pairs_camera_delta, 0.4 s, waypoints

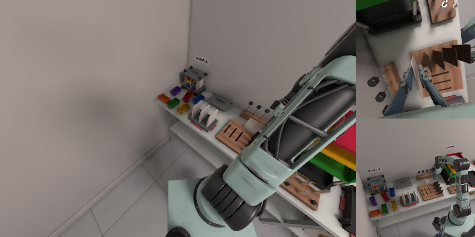R 498 49 669, 1 63 77, -70 56 -45, 18. Base. Camera 647, 0 -63 -78

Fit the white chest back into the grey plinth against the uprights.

position x=+0 y=+0 z=+0 rotation rx=+0.6 ry=-0.6 rz=+0.0 grip=-18 | base forward=+0 left=+0 turn_left=+0.0
